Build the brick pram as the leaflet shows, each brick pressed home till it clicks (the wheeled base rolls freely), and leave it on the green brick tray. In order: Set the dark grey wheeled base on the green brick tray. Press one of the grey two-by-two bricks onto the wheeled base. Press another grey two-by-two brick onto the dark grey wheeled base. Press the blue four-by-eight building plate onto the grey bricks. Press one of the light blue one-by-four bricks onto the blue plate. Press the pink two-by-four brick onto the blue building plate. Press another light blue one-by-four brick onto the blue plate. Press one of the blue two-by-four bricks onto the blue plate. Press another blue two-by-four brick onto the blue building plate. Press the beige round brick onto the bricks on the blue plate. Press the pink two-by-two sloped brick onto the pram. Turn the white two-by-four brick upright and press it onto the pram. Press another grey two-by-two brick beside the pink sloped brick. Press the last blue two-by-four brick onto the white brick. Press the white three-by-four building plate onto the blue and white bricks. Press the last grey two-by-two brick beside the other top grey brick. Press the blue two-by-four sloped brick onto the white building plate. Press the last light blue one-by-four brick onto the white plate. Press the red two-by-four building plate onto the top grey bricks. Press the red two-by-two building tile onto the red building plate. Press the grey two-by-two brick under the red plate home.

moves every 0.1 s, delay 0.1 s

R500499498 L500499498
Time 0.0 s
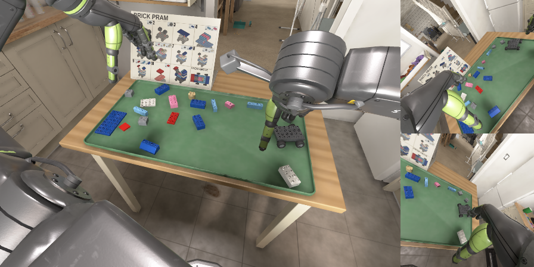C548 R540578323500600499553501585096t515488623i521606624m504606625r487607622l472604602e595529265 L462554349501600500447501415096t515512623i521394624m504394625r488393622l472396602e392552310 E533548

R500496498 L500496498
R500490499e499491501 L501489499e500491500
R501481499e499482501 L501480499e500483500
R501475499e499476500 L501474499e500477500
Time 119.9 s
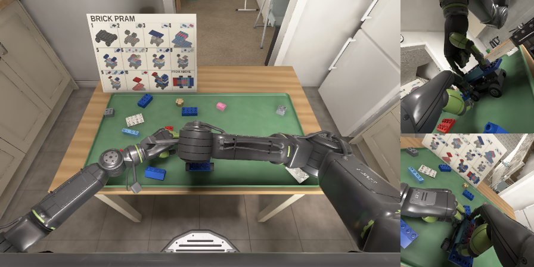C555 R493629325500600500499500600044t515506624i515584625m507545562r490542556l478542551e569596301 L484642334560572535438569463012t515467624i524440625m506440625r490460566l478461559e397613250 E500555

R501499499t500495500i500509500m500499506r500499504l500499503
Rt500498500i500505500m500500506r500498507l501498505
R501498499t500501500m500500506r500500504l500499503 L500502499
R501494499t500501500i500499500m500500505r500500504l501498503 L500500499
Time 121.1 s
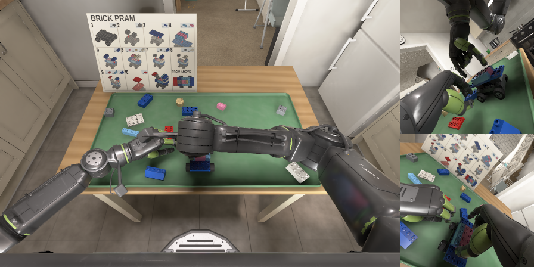C555 R494622325500600500499500600052t515501624i515592625m507544574r490540566l479538559e568593304 L477634330559572536438569463011t515467624i523441625m506440625r490460566l478461559e389606246 E500555

hold
R501493499500499500500t500507500i500493500 L501493499t500506500i500494500m500494500
R503487499500496500500t500513500i500487500 L502487502499500501500t500518500i500482500m500482500
R508487501500488500500t500513500i500487500 L505487513497502507500t500528500i500472500m500476501
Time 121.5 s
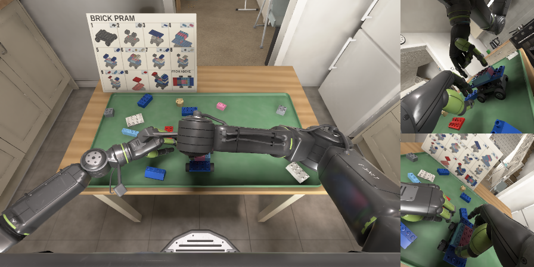C555 R494620325501600500497500600047t515504624i515588625m507544574r490540566l479538559e569592304 L477633330559573535438569463018t515470624i523437625m506437625r490460566l478461559e387604248 E500555

R514491503501480500500t500512500i500487500 L508490525494503512500t500527500i500472500m500473501e492473550
R518495505501472501500t500510500i500488500 L510493535491505517500m500482500e506479557
R521497505502466501500t500509500i500488500 L513495541488507522500e521484563
R522498504503463502500t500508500i501488500 L513496546489509525500e534484568
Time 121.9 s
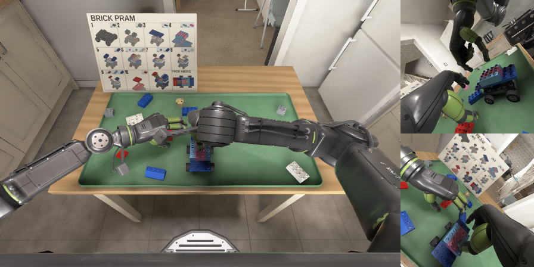C555 R499618327500600501464499593023t515519624i515572625m507544574r490540566l479538559e587586301 L480630341545586523423551461077t515499625i524407626m506407626r490460566l478461559e390595272 E500555

R521499503504462503500t500509500i500495500 L513496548490512525500t500501500e544481568
R521500503505464505500t500510500i500495500 L513496545492514522500e551478563
R520500504505467507500t501503499i501495499l500501500 L512496542495516519500
R519499503505470508500t500499500i500499500e533480479 L511498539497516515500
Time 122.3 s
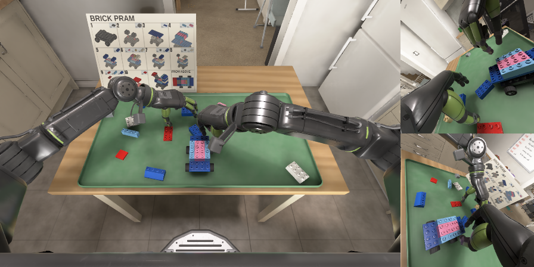C556 R508618329493600506422491561008t515530624i515563625m507544574r490540566l479538559e605579291 L484630361516599504405516473079t515501625i524406626m506406625r490460566l478461559e410586298 E500555

R518500503505474510500t501506498i501493498e526482482 L509499533498513510500
R518500504504478511500t502522493i503480492m500500498r500500498l501500498e519490483 L507499528500510506500
R517501504504480511500t500503501i500500501m500500501r500500501l501500500e512502484 L505501524500508505500
R516505504504482514500t500501500i500499500m499500500r501500500e506519482 L503503515500505503500
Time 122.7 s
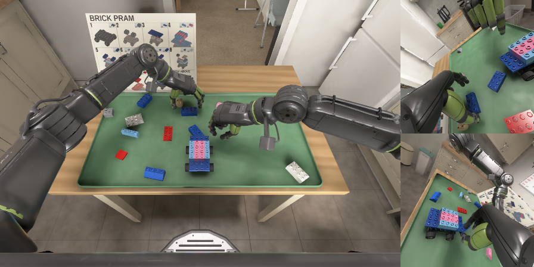C556 R515618331476597507407475528000t516540621i517551622m507544573r490540565l479539558e614574283 L487630375502600500400502491079t515501625i524406626m506406625r490460566l478461559e432578310 E500555

R516511503503483517500t499495502i499504502m500500497r500500497l500500498e499534480 L501507507501503502500
R515514502502484519500t499496501i499505501m500500501r500500501l500500501e491543481 L499507503
R510521501502487523500m500500501r500500501e482549482 L499503501
R505529500502491525500t500498501r500500502l500500502 L498501499500500500500
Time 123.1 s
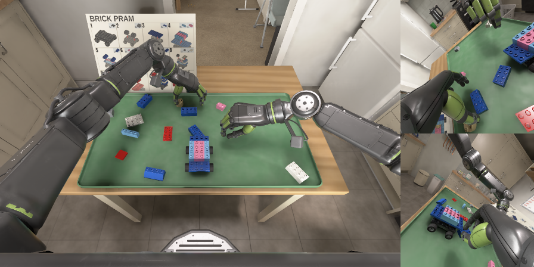C556 R521622333450587502413450505001t515534624i516557625m506544573r490540565l479539558e611591274 L487633378499600500400499496079t515501625i524406626m506406625r490460566l478461559e438576311 E500555

R501526499502496520500
R500518498501498512500
R499509498500499505500
hold
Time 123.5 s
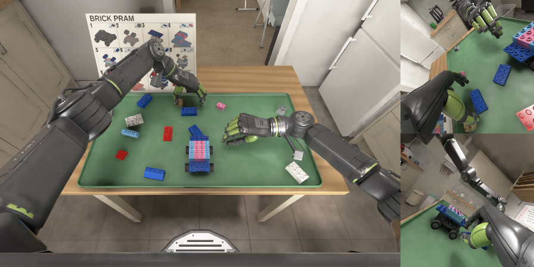C556 R521632333430571500429430500004t515533624i516560625m506544574r490540566l479539560e605602271 L487633379499600500400499496079t515501625i524406626m506406625r490460566l478461559e438576311 E500555

hold
hold
hold
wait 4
R498499499 L497499498
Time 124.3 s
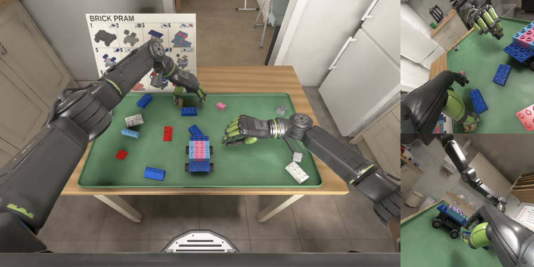C556 R521632333430571500429430500004t515533624i516560625m506544574r490540566l479539560e605602271 L487633379499600500400499496079t515501625i524406626m506406625r490460566l478461559e438576311 E500555

R497499499
hold
L499498498
hold
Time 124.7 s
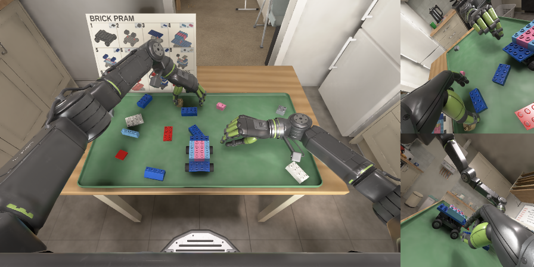C556 R521632333430571500429430500004t515533624i516560625m506544574r490540566l479539560e605602271 L487633378499600500400499496079t515501625i524406626m506406625r490460566l478461559e438576311 E500555

L499499498
L498505498
L498512498500499500500
L499518498
L499521498
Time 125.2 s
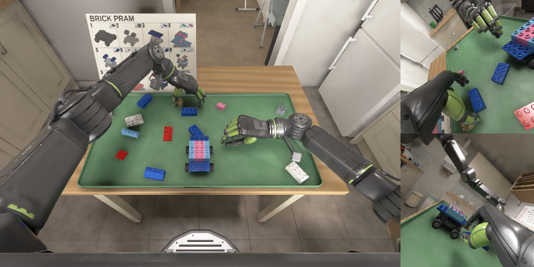C556 R521632333430571500429430500004t515533624i516560625m506544574r490540566l479539560e605602271 L487637378499600500400499495079t515501625i524406626m506406625r490460566l478461559e439578311 E500555

L499517497
L499509497
L499503498
hold
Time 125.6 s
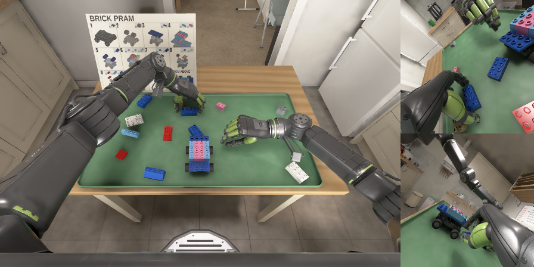C556 R521632333430571500429430500004t515533624i516560625m506544574r490540566l479539560e605602271 L487643378499600500400499495079t515501625i524406626m506406625r490460566l478461559e442579310 E500555

hold
hold
Lt500496500i500504500m500505500
hold
Lt500496500i500504500m500505500
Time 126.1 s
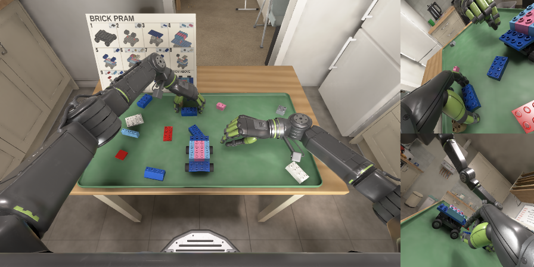C556 R521632333430571500429430500004t515533624i516560625m506544574r490540566l479539560e605602271 L486644378499600500400499495073t515498625i523409626m506410625r490460566l478461559e442579310 E500555

Lt500496500i500504500m500505500
Lt500496500i500504500m500505500
Lt500496500i500504500m500505500
Lt500496500i500504500m500505500
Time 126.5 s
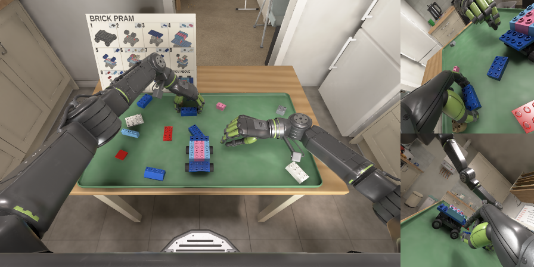C556 R521632333430571500429430500004t515533624i516560625m506544574r490540566l479539560e605602271 L486644378499600500400499495064t515494625i523413626m506415625r490460566l478461559e442579310 E500555

Lt500496500i500504500m500505500
Lt500501500i500504500m500500499
Li500504500
Lt500496500i500501500m500503500
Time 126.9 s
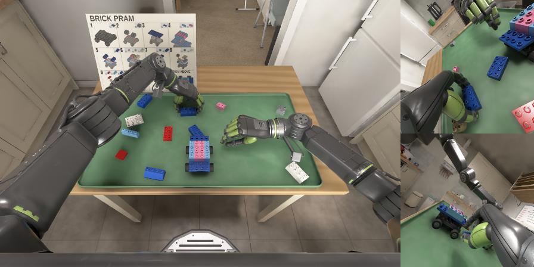C556 R521632333430571500429430500004t515533624i516560625m506544574r490540566l479539560e605602271 L486644378499600500400499495062t515494625i523417626m506417625r490460566l478461559e442579310 E500555

Lt501480499i500506500m500509499r500500498l500500499
Lt502467495i499513498m500515497r500500497l501500497
Lt502464493i499516498m499517496
R496501499 L499495498t502464492i499518497m499519495r500500497
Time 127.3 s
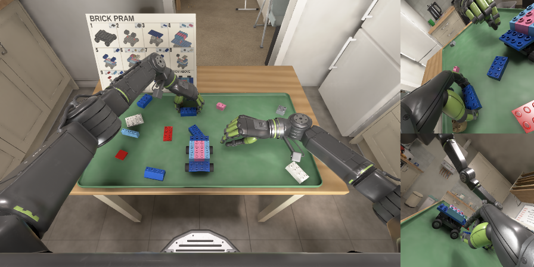C556 R521632333430571500429430500004t515533624i516560625m506544574r490540566l479539560e605602271 L486644378499600500400499495058t515490625i524418625m507418625r490460563l479461557e442579310 E500555

R489507499 L499489498i499519497m499520495r500500497l501500498
R484512498 L499479498l500500498
R482514498 L499465498r500500497l500500498e483487503
R485512498 L500454494l500500498
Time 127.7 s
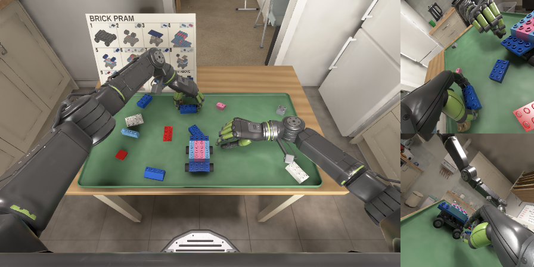C556 R515637332430571500429430500004t515533624i516560625m506544574r490540566l479539560e601605272 L487635378499600500400499495057t515491624i524418625m506418625r490460560l479460555e437577311 E500555

R490509498 L501449485r500499497l500499498
R495506499 L503458472500501500500
R498505499 L505477458
R500505499 L508493448r499499498l500499498
